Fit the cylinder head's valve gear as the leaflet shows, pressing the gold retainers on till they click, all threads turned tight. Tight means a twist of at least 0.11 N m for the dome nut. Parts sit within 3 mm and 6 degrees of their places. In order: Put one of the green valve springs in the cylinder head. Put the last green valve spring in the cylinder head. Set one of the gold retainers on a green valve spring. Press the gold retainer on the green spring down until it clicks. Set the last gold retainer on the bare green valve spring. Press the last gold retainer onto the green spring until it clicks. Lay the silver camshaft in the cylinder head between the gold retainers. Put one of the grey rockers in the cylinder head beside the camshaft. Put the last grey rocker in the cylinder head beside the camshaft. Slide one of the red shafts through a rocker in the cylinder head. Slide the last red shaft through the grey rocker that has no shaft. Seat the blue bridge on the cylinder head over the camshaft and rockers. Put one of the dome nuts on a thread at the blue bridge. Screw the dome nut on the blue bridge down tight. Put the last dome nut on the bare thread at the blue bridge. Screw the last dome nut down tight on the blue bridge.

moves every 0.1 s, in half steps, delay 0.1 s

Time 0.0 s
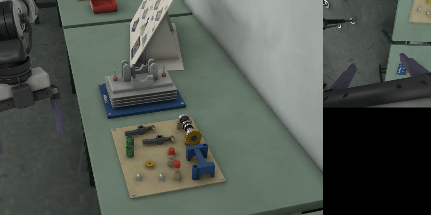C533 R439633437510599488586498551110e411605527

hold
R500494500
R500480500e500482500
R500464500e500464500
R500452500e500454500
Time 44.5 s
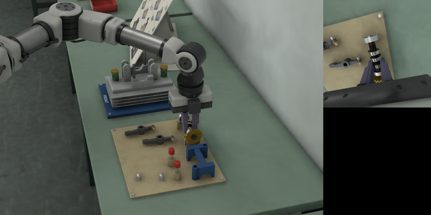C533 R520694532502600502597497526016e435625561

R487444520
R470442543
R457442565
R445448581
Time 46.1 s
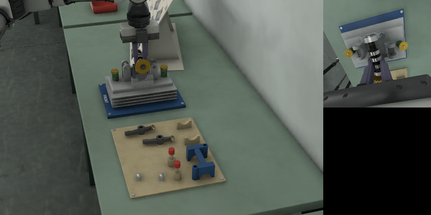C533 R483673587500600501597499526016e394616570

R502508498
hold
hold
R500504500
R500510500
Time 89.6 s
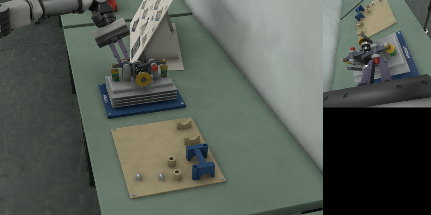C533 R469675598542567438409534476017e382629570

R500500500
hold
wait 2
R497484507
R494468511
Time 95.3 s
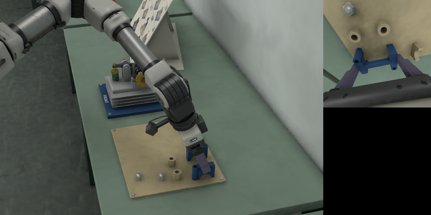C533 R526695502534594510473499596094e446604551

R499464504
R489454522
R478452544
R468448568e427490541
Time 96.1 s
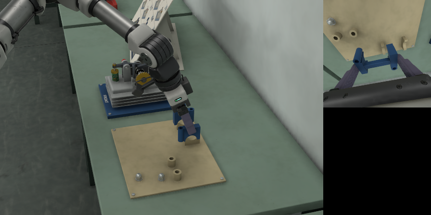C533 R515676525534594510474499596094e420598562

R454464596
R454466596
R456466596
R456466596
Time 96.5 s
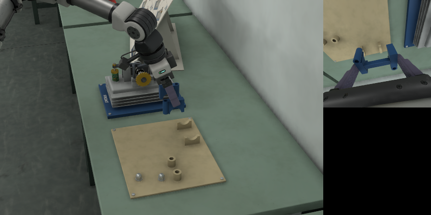C533 R506670543533594510474499596094e405598566

R454466596
R454466596
R454468596
R454470596
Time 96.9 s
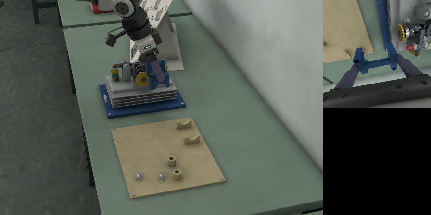C533 R494662566533594510474499596094e385598566

R454474598
R456478596
R459484589
R469500565
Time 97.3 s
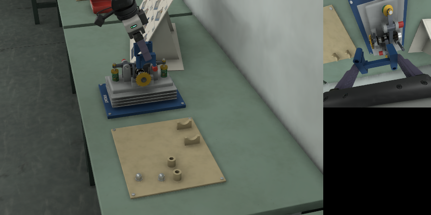C533 R485657584533594510474499596094e378600566

R482514539
R492514517
hold
hold
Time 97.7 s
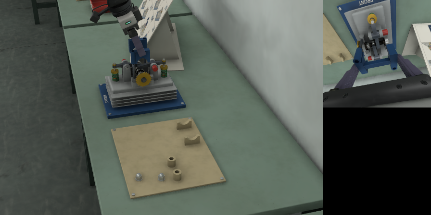C533 R482659592533594510474499596094e374603566

hold
R500500498
R500504498
R500506500
R500506500
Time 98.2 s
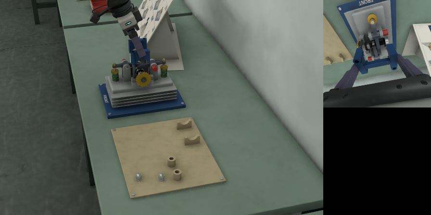C533 R482660591533594510473499596094e374603566

R500508500
R500508500
hold
hold
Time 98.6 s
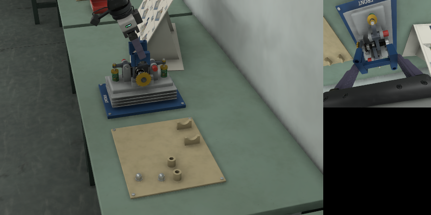C533 R482662592533594510473499596094e374604566

hold
R498510498
R498522498
R500530500
R500542500
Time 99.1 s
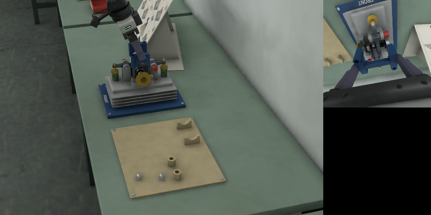C533 R481663591534594510473499596094e374604566

R500554500
R500562500
R500556500
R500550500
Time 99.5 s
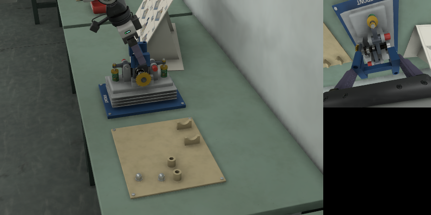C533 R481666591535593511473499596094e374606567

hold
hold
hold
R500526500
R500516500500500502500
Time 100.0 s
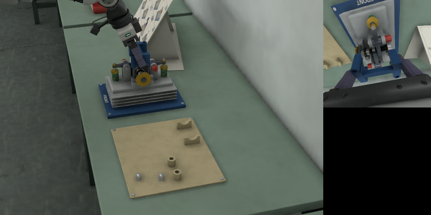C533 R481668591535593511473499596094e374607567

R500508498
R500502498500500500500
R500500498
R500500498500500500510
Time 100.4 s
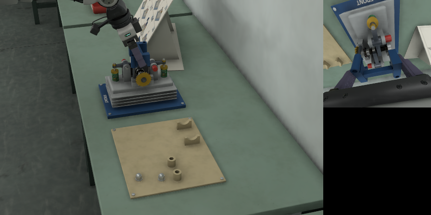C533 R481668591535593511473499596094e373607567

R500500498500500500507
hold
hold
hold
hold
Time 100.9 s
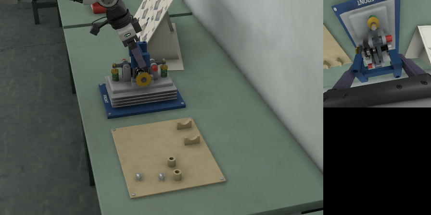C533 R481668591535593511473499596101e373607567

hold
hold
R500490500500500502500
R500478500
R500472500498500502500
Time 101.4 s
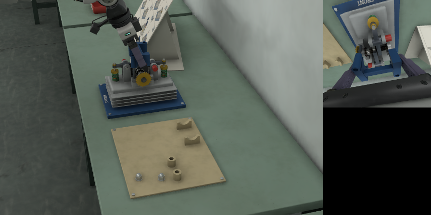C533 R481667591534593511473499596101e373606566

R500476500498500502500
R502484500
hold
hold
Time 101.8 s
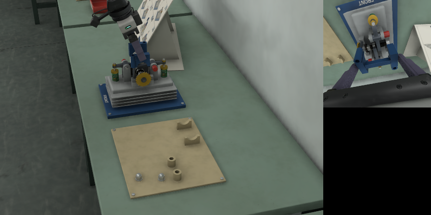C533 R482662591533594510473499596101e374604566

hold
hold
hold
R498502502
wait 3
R500500500500500500460
R500500500500500500460
R500500500500500500460
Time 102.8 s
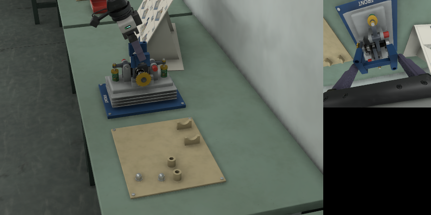C533 R481663591533594510474499596101e374604566

hold
R500500500500500500460
R500500500500500500490
R500500500500500500490
R500500500500500500490
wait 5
R500498500
hold
hold
R500502500
R500508500
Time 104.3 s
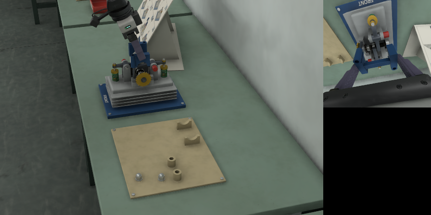C533 R481662591533594510474499596094e374604566

hold
hold
R500498500
hold
hold
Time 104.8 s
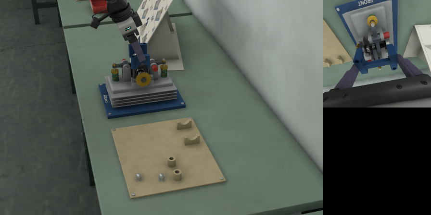C533 R481664592533594510474499596094e374605566

hold
R500498500
R500496500
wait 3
R500510500
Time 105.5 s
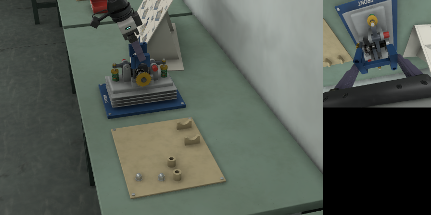C533 R481663592533594510474499596094e374604566

R500520500
R500526500
R500526500
R500524500
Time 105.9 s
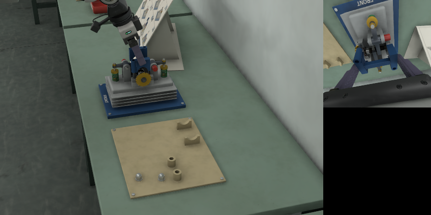C533 R481668592533594510473499596094e374606567

R500520500
R500516500
R500512500
R500506500
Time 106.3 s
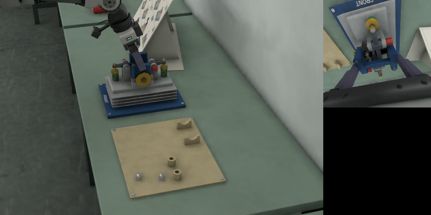C533 R481672592533594510474499596094e374608567

hold
hold
R500500500500500500510
hold
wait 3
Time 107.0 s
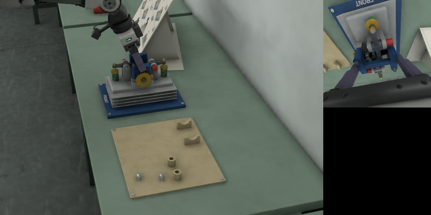C533 R481673592533594510474499596096e374609567

hold
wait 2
R496482499
R495466495
R495456482498498502500
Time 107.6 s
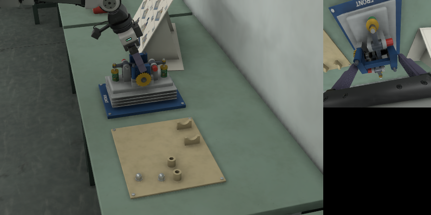C533 R481670592533594510474499596104e374607567

R497452464498494502500
R499450439495490505500
R502454417493486507495
R503470402493484509500
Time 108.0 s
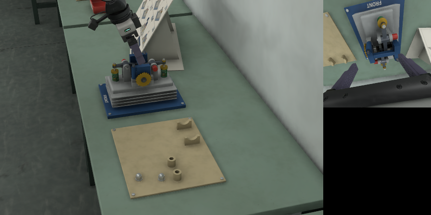C533 R481660582530595509468501595104e374598564

R505488398493484509486e524476496
R503512398493484509500e529492504
R505532400493484509485e536506509
R503544402495484509500e544508510
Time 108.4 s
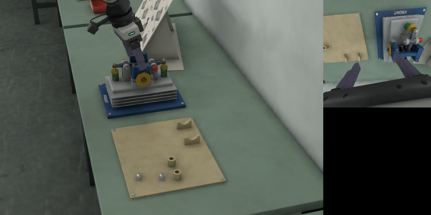C533 R482659560523597508457503590083e380595565

R504548404495484509491
R504546404495484509500
R504546404495484509491
R503546402495482509500
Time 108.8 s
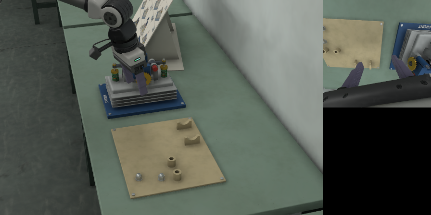C533 R483669539516598507446502584065e393595565

R503546402493482507491
R504546404493484507500
R504548404495484509491
R504548404495484509500
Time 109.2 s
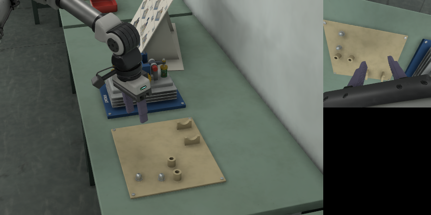C533 R484678521511599505437503577053e405596565

R504546404495484509492
R504544406495484509500
R503540413495486507496
R502532433497488505500
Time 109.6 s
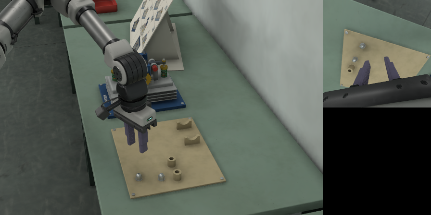C533 R485689500503600503428501569036e426600561

R501522453497492505500
R500510476
hold
R500500500
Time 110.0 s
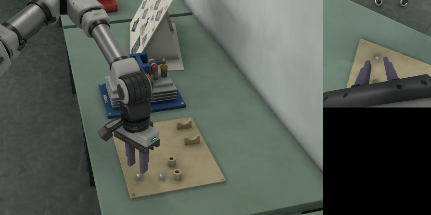C533 R486694489500600501424500565032e436604557

hold
R500502500
R502514502
R502526502
R502532500
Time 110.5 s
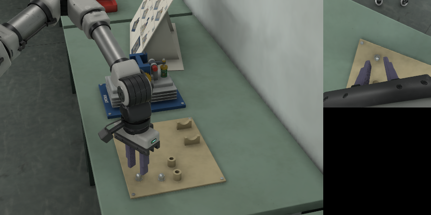C533 R486697489500600501424500565032e437606557

R502530500
R502524500
R500518500
hold
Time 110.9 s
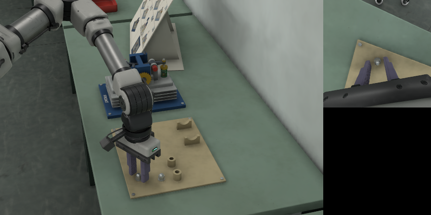C533 R487702489500600501424500565032e438608557

hold
hold
R500500500500500500468
hold
hold
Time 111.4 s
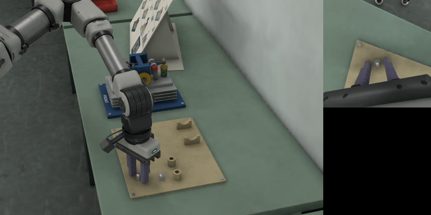C533 R486702489500600501424500565032e439609557

hold
hold
hold
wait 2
R500482502
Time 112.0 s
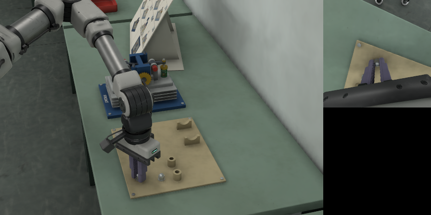C533 R486702489500600501424500565013e439609557

R501464506500496500500
R498460529500484500500
R496462557500472500500
R492462584500460500500
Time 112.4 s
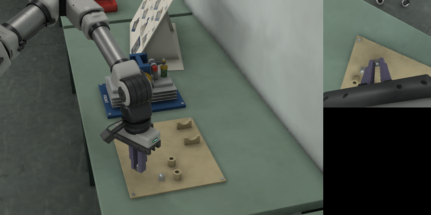C533 R486696494500600501419500559013e435605558

R493460598500452500500e411478530
R491460604500448500500
R491462604500448500500
R491462604500448500500
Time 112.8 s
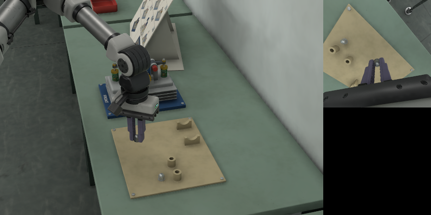C533 R484687515501600500404501526013e417600564

R491460604500448500500e430482506
R493460604502448500500e435510512
R491462604502448502500e445512508
R491462604500448502500e452498503
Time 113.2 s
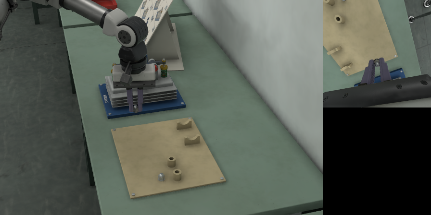C533 R482678537501600501401501488013e401598566

R491460604500448500500
R491460602500450500500
R491462604500450500500
R493466602502450500500
